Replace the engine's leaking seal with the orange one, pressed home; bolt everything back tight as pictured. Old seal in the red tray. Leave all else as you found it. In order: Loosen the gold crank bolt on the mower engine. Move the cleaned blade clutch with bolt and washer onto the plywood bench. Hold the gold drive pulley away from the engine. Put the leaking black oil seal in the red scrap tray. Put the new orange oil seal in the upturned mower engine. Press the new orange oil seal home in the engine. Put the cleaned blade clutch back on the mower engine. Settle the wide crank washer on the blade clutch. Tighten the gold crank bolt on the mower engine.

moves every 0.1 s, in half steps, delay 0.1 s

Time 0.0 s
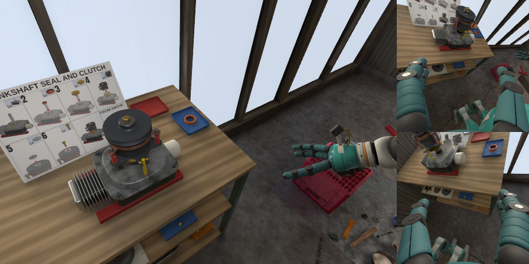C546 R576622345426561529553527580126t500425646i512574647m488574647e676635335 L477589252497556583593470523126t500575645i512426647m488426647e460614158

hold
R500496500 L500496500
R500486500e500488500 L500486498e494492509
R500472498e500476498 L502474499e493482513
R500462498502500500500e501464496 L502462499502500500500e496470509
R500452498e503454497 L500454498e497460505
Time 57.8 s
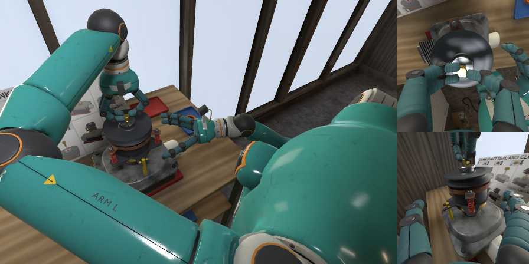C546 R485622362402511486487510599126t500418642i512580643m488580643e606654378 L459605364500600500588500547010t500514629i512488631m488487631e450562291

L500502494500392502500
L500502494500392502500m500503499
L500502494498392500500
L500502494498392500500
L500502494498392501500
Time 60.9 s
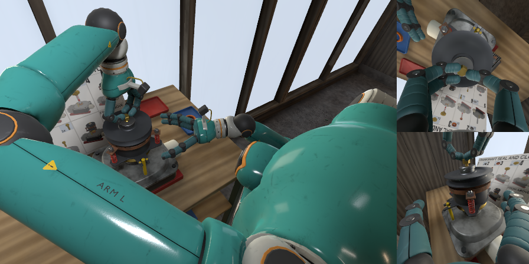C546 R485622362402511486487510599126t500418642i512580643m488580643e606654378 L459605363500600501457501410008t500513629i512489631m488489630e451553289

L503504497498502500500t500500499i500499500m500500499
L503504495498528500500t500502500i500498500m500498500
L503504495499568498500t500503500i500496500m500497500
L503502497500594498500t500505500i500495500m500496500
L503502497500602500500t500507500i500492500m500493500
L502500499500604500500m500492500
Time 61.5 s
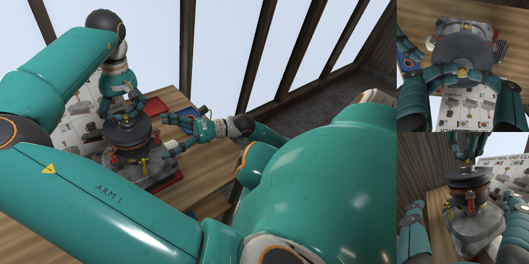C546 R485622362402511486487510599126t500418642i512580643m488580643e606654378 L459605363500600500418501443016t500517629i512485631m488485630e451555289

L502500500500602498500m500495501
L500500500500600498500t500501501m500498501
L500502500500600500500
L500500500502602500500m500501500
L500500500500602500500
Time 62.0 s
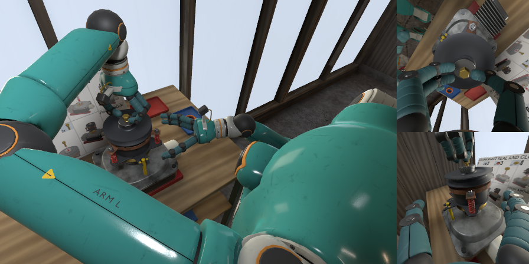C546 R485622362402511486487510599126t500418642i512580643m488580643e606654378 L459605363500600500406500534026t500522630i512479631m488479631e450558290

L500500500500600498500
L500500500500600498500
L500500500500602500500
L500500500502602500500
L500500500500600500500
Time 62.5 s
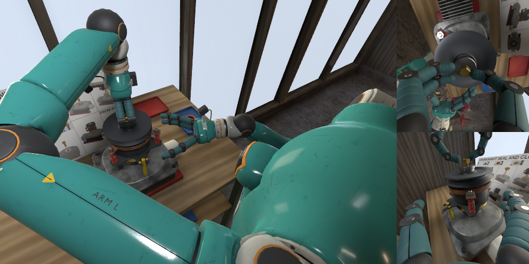C546 R485622362402511486487510599126t500418642i512580643m488580643e606654378 L459605363500600500473500596025t500522630i512479631m488479631e450560290

L500500500500600500500
L500500502500602498500
L500502500500602498500
L500500500500600500500
L500500500502600500500
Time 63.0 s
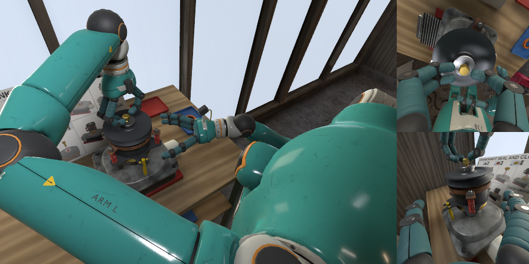C546 R485622362402511486487510599126t500418642i512580643m488580643e606654378 L459605363500600499563501578025t500522630i512479631m488479631e450562291

L500500500500602498500
L500500500500600498500
L500500500500574500500
L500500500500534500500
hold
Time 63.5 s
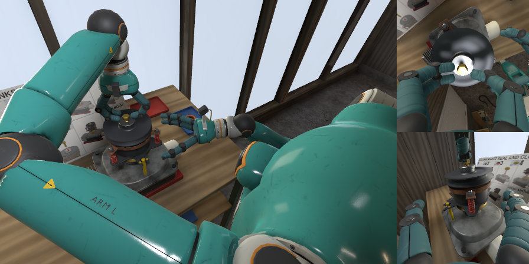C546 R485622362402511486487510599126t500418642i512580643m488580643e606654378 L459605363499600500600501509025t500522630i512479631m488479631e450564291

hold
Lt500495500i500505500m500505500
L500500500500498500500
L500500500500496500500i500505500m500505500
Lt500497500i500505500m500505500
L500500500500498500500i500505500m500505500
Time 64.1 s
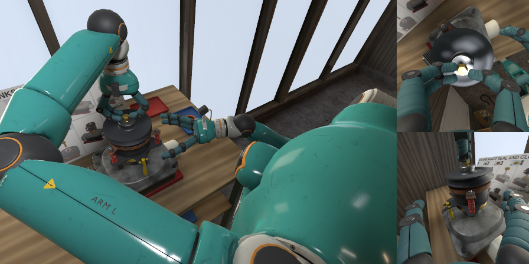C546 R485622362402511486487510599126t500418642i512580643m488580643e606654378 L459605363500600500600500509017t500517630i512484631m488484631e450564291

L500500500500498500500t500497500i500505500m500505500
L500500500500498500500t500497500i500501500m500505500
L500500500500498500500t500501500i500500499m500505500
L500502500500498500500m500505500
L500502500500490500500m500505500
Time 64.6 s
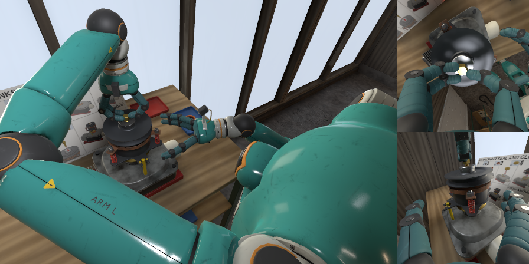C546 R485622362402511486487510599126t500418642i512580643m488580643e606654378 L459605363500600500599500511010t500515630i512486631m488491631e450564291

L500500500500452500500t500496498i500504499m500501499
L502500500500412502500t500493497i500505498m500502498
L500500500500394502500t500494497e500486498
L498500500500390500500
L499500498500388500500i500506497m500501499
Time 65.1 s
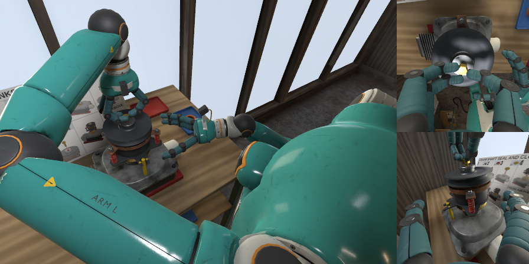C546 R485622362402511486487510599126t500418642i512580643m488580643e606654378 L459605363499600500579500561008t500515630i512486631m488495629e450562291

L497500497498390501500t500493497i500507497m500501499
L497500497498390501500t500492496i500507496m500502499
L497502495498388500500t500491495i500507496m500502499
L497502495500388500500t500490494i500508496m500502499
L498502493498388501500m500502499
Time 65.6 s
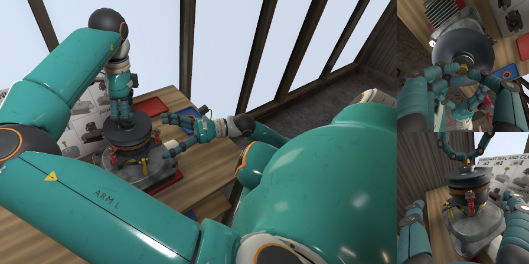C546 R485622362402511486487510599126t500418642i512580643m488580643e606654378 L460605364500600500487500599007t500515630i512487631m488496628e450560291

L498502491498390501500
L500502492498390500500
L500500492498388500500
L500500492498388500500i500506496
L500500490498390500500
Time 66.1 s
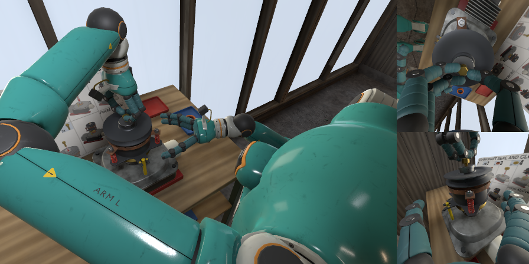C546 R485622362402511486487510599126t500418642i512580643m488580643e606654378 L459605364500600500408500539006t500515630i512488631m488497628e450558290

L502498490498390500500e502482492
L502498490498390501500
L504496491498390500500
L504496491500390500500
L506496491500398500500t500490494i500510495m500504498
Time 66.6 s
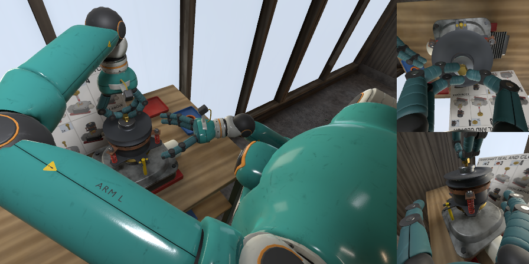C546 R485622362402511486487510599126t500418642i512580643m488580643e606654378 L458604364500600500420500441006t500514630i512487631m488496628e451555290

L506496493500436500500
L507496496498478500500
hold
hold
L507502496i500512494m500506496
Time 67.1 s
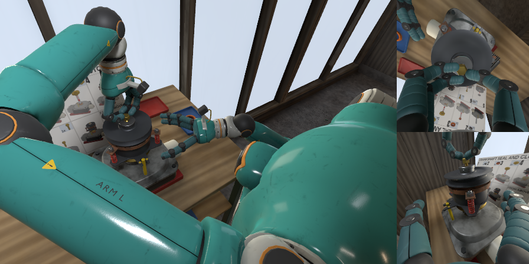C546 R485622362402511486487510599126t500418642i512580643m488580643e606654378 L458604363500600500458500409006t500513630i512486632m488495629e451553289

L507504496
hold
L507506496
hold
hold
L500500498500500500500
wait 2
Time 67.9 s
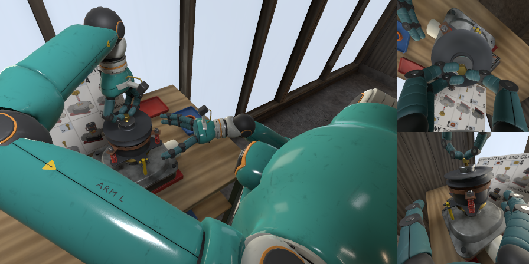C546 R485622362402511486487510599126t500418642i512580643m488580643e606654378 L458604363500600500458501409005t500513630i512486631m488496629e451553289

Lt500491496m500501501
hold
L502500500t500494497i500509496m500500501
L504504499500502500500t500499499i500503499m500500499
L506506500500504500500t500501500i500499500
L504504499500504500500t500503500i500497500m500498499
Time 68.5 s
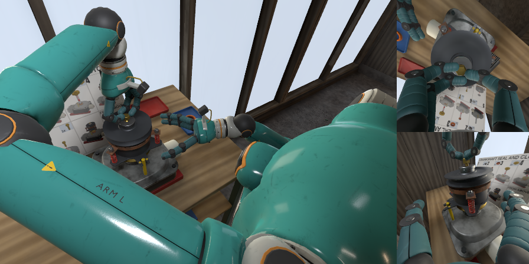C546 R485622362402511486487510599126t500418642i512580643m488580643e606654378 L459604363500600501458501409002t500512630i512486632m488500627e451553289

L502504500500512500500t500505500i500495500m500496500
L502502500500550500500t500506500i500495500m500493501
L500500500500586498500t500508500i500493499m500480504
L500500500500600498500i500497499m500477505
L500502500500602500500t500503500m500477504
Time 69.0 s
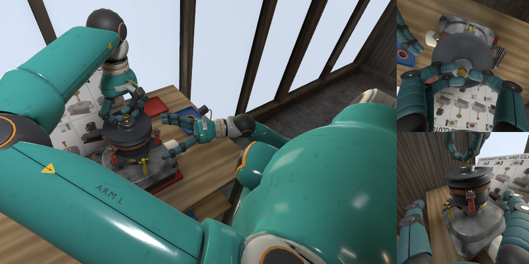C546 R485622362402511486487510599126t500418642i512580643m488580643e606654378 L459605363500600501429501430015t500519630i512481632m488493626e451555289

L502502500500604500500m500482504
L500500500500604500500m500497501
L500500500500604500500m500505500
L500500500500604498500m500508500
L500500500500604498500
